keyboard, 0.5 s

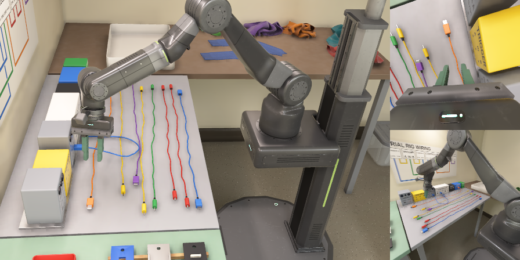R -250 806 1023, -2 97 -25, -100 0 7, 30. Base. Camera 1689, 4 56 83, 100 -6 0

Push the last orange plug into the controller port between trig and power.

> d9 f26 s100 q9
